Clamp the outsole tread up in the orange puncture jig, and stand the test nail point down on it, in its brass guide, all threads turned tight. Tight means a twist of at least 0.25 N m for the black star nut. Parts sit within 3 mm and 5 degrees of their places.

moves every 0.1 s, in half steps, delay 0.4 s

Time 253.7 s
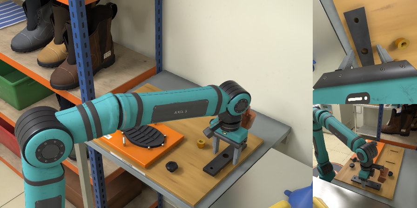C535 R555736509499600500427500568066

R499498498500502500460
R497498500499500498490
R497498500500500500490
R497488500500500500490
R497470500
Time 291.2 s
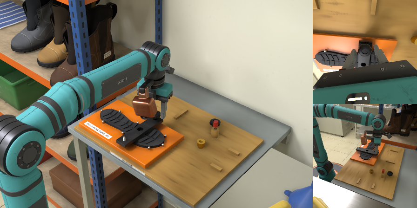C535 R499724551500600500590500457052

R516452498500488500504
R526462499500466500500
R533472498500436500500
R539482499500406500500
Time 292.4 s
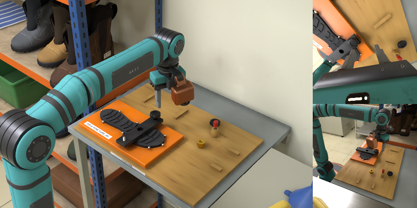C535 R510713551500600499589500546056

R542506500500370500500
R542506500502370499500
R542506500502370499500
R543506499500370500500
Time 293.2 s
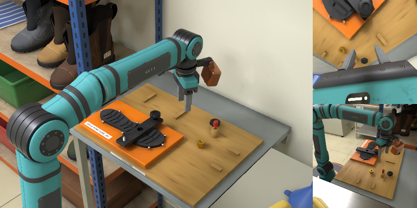C535 R525715552500600500463500593056

R587534501500482500500
R600546502
R592554501
R569552500
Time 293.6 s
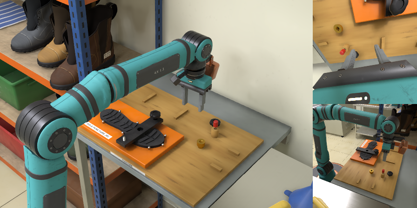C535 R533717552500600500420500560056

R540540498
R519522499
hold
hold
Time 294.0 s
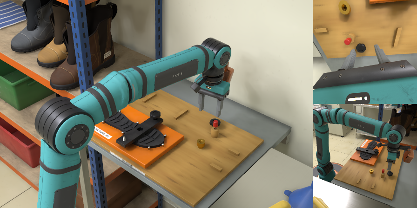C535 R548724553499600500417500556056

hold
hold
hold
hold
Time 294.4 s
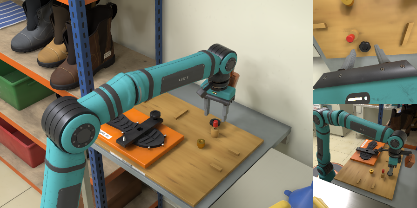C535 R552729553500600500417500556056

R497500500
hold
hold
R499498498
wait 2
R500510500
R501524502
R501534502
R500534500
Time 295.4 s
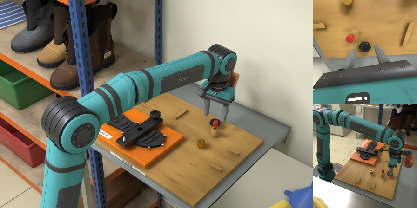C535 R552729553500600500417500556056

R499526498
R499518498
R499510498
hold
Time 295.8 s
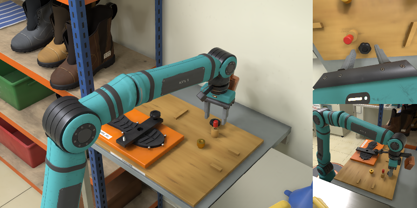C535 R552733553500600500417500556056

hold
hold
R499498498500500500460
R499498498500500500460
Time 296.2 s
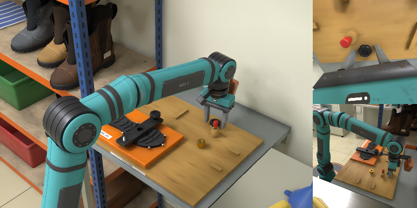C535 R552736553500600500417500556056

R499498498500500500460
R499498498502500499490
R499494498502500499490
R499478498500500500490
R497458500500500500500
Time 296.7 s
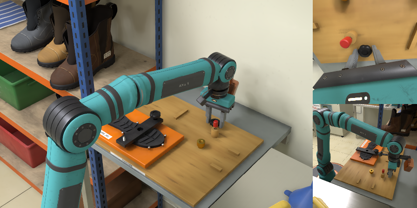C535 R552737553500600500417500556037

R490440497
R480432492500496500500
R466434487500474500500
R456442483500446500500
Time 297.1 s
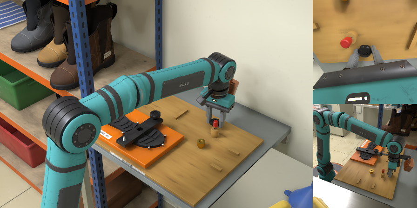C535 R552736553500600500417500556037

R448452478500412500500
R442462478500384500500
R439468477500366500500
R436472477500358500500
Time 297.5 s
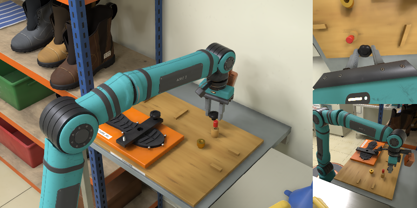C535 R550726552500600500415500553037

R435474475500356500500
R434478473498356501500
R433480475498356501500
R433484475498356501500
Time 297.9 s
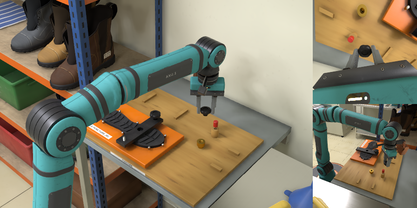C535 R541720549501600500400501498037

R433486475498356501500
R431488473498356501500
R431488473500356500500
R431490473501360502500
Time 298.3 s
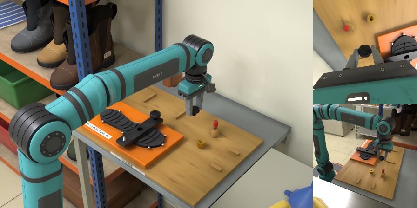C535 R530716545501600500433500426037

R430492474500378500500
R443494479498414501500
R465496488
hold
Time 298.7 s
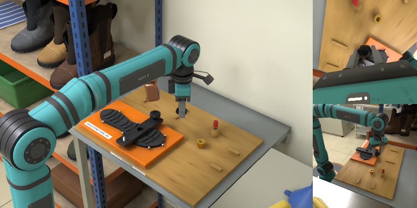C535 R519714541501600500508500400037

hold
R499498498500498500500
hold
hold
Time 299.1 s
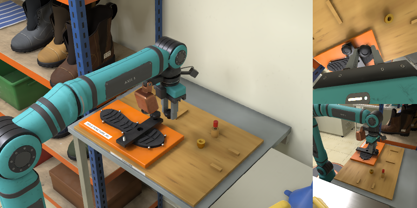C535 R510714537500600500560500420037

hold
R483488493500504500500
R462482485500506500500
R431480473502502499500
R403486461502496499500
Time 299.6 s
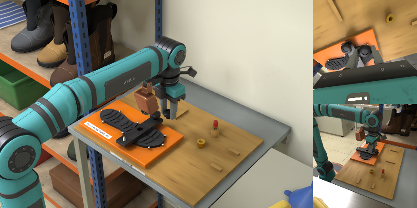C535 R510714537500600500562500421037

R381496455502490499500
R371508450500488500500
R372522452501488502500
R383534453500490503500
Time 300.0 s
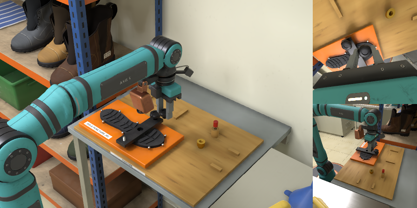C535 R505712536500600500560500420037

R410542464501492502500
R438544475501494502500
R468532486
hold
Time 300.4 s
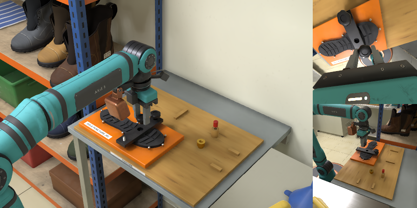C535 R485713528501600500565499424037

R493504497500498500500
hold
hold
R499498498
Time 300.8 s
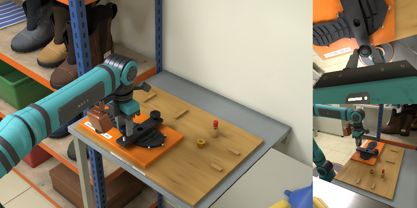C535 R473720524500600501567500426037

hold
R499500498
R499502498
R499506498
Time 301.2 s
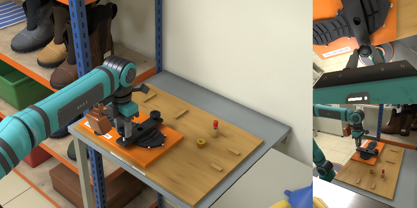C535 R473721523500600501568500427037

R499510498
R499512498
R499514498
R499512498
R499510498
hold
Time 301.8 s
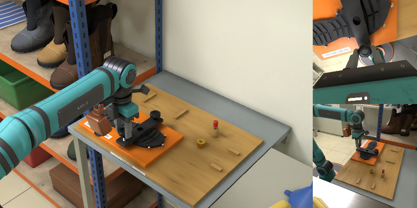C535 R473722523500600501568500427037

hold
R497502500500546500500
R497502500500594500500
R497502500500632500500
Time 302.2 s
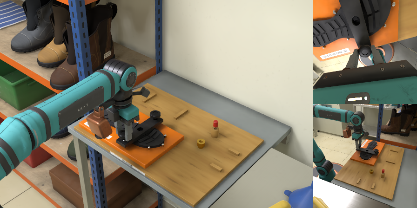C535 R473724523500600500568500427037

R497502500500644500500
R499502498501648502500
R499502498501648502500
R497502500501648502500
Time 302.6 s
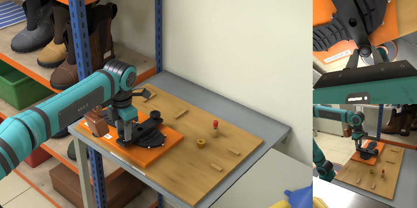C535 R473724523500600500552500415037

R497502500501648502500
R497502500501650502500
R497502500501650502500
R497500500503650500500
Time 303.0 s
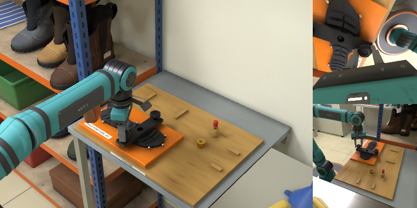C535 R473724523501600500474500403037

R497500500502650499500
R497500500502650499500
R497500500502650499500
R497500500502648499500
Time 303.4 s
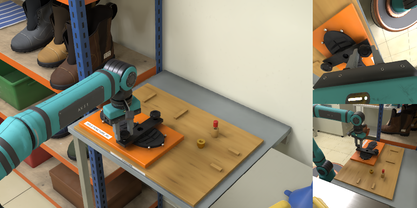C535 R473724523500600500411500455037

R499500498502648499500
R499500498502648499500
R499500498502650499500
R497500500500650500500
